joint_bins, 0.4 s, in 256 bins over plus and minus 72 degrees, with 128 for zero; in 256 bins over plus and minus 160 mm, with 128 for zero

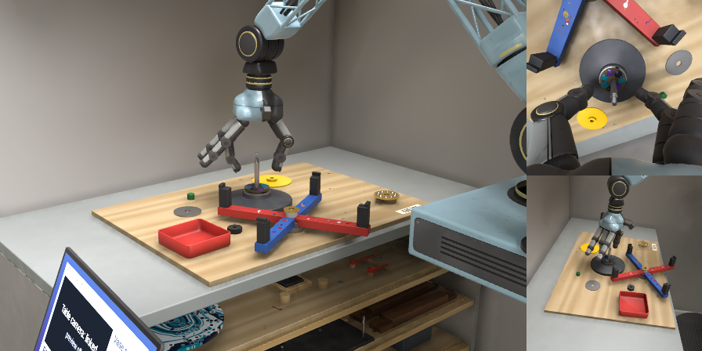R joints -5 35 7 98 -3 46 -50, 740 128 113, 1 3 -100, 46 89 3, 72, tips 0 -49 176, 30 123 158, 0 46 178, -30 124 158. Torso joints 533. Camera -523 1038 559, 77 -57 -29, -59 -81 0

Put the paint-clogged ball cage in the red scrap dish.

128 129 128 128 128 127 129 121 128 128 128 128 128 128 128 128 128 128 128 128 128
